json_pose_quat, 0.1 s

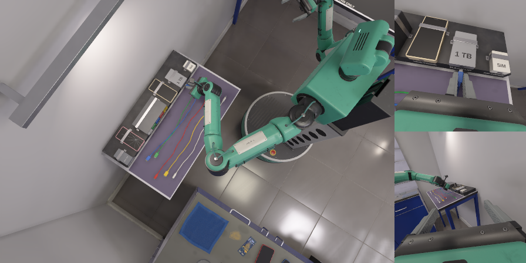R 440 -225 1055, 40 92 -7, 92 -40 -2, 110. L 601 388 903, 68 11 -72, 15 -99 -1, 12. Base. Camera 243 712 2238, 11 -12 -99, -75 -66 -1
{"right": {"position": [0.440, -0.225, 1.055], "rotation": [0.380, -0.615, -0.396, -0.566], "gripper": 0.110}, "left": {"position": [0.601, 0.388, 0.903], "rotation": [0.031, -0.925, -0.068, -0.372], "gripper": 0.012}, "base": [0.000, 0.000, 0.000]}

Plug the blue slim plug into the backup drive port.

{"left": {"position": [0.605, 0.388, 0.903], "rotation": [0.030, -0.925, -0.068, -0.372], "gripper": 0.000}}
